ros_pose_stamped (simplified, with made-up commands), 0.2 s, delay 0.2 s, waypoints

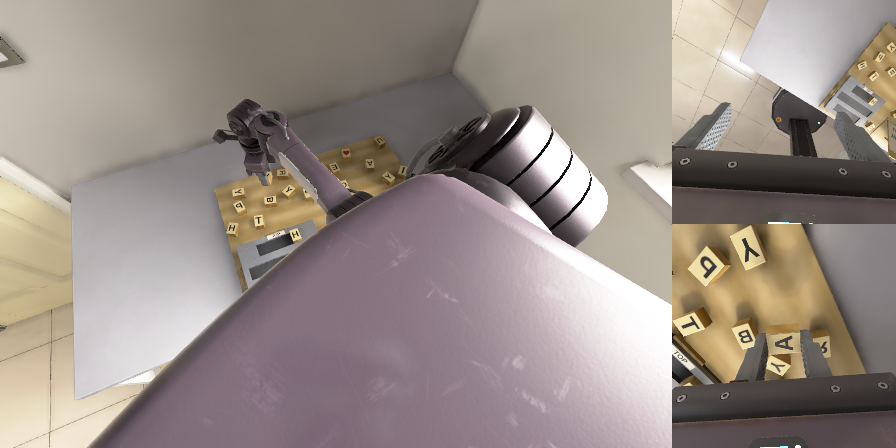R 562 -299 79, -1 2 -100, 61 -79 -2, 33. L 545 192 542, 0 0 -100, 0 -100 0, 110. Base. Head -50 64. Camera 97 -49 759, 28 -34 -90, -77 -64 0
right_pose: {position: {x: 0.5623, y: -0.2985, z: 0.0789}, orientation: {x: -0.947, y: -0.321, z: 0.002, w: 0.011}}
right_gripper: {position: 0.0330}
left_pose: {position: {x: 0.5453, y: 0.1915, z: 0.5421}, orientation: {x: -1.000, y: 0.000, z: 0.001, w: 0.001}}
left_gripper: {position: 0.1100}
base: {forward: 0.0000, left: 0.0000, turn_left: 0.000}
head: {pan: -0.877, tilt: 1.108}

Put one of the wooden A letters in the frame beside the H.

right_pose: {position: {x: 0.5125, y: -0.2692, z: 0.0785}, orientation: {x: -0.997, y: 0.069, z: -0.003, w: 0.025}}
right_gripper: {position: 0.0200}
left_pose: {position: {x: 0.5457, y: 0.1911, z: 0.5421}, orientation: {x: -1.000, y: -0.001, z: 0.000, w: 0.001}}
base: {forward: 0.0002, left: 0.0000, turn_left: 0.001}
head: {pan: -0.875, tilt: 1.109}
